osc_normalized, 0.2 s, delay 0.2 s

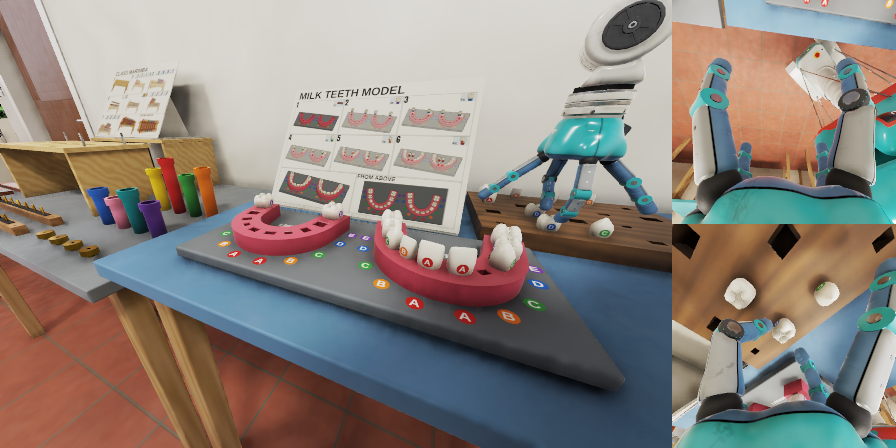R 286 -496 863, 0 0 -100, -62 78 0, 39, tips 0 -26 123, 96 0 108, 0 27 124, -96 0 108. L 391 91 1091, 0 0 -100, 0 -100 0, 126, tips 0 73 123, 73 0 123, 0 -73 123, -73 0 123. Base. Head -29 23. Camera 159 -44 975, 81 -44 -39, -48 -88 0

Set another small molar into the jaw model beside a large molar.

[0.002, 0.000, -0.032, 0.000, 0.000, 0.000, 0.63, 0.000, 0.020, 0.000, 0.000, 0.000, 0.000, 0.000, -0.023, 0.000, 0.000, 0.000, 0.000, 0.000, 0.000, 0.000, 0.000, 0.000, 0.000, -1.00, 0.000, 0.000, 0.000, 0.000, 0.000, 0.000, 0.000, 0.000, 0.000, 0.000, 0.000, 0.000, 0.000, 0.000, 0.000, 0.000, 0.000]
